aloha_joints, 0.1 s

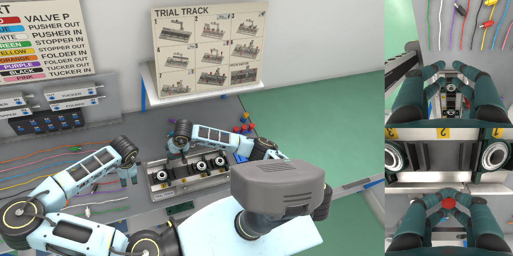R joints 53 9 -70 86 -133 96 156, 458 15 73, 9 0 -100, 0 100 0, 0, tips 19 -5 129, 19 5 130, -19 5 130, -19 -5 130. L joints 99 66 -112 128 -95 77 60, 375 232 149, 0 0 -100, 100 -1 0, 11, tips 19 14 131, 19 -14 131, -19 -14 131, -19 14 131. Torso joints 790. Base. Camera -2 256 1107, 46 -29 -84, -30 -94 15
[1.734, 1.159, -1.951, 2.228, -1.663, 1.345, 1.055, 0.10, 0.019, 0.014, 0.131, 0.019, -0.014, 0.131, -0.019, -0.014, 0.131, -0.019, 0.014, 0.131, 0.919, 0.165, -1.214, 1.492, -2.320, 1.673, 2.718, 0.00, 0.019, -0.005, 0.129, 0.019, 0.005, 0.130, -0.019, 0.005, 0.130, -0.019, -0.005, 0.130, 0.790, 0.000, 0.000, 0.000]

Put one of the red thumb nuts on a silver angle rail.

[1.734, 1.159, -1.951, 2.228, -1.663, 1.346, 1.054, 0.10, 0.019, 0.014, 0.131, 0.019, -0.014, 0.131, -0.019, -0.013, 0.131, -0.019, 0.014, 0.131, 0.909, 0.170, -1.221, 1.490, -2.327, 1.658, 2.715, 0.00, 0.018, 0.010, 0.120, 0.019, -0.021, 0.113, -0.019, -0.021, 0.112, -0.019, 0.022, 0.112, 0.790, 0.000, 0.000, 0.000]
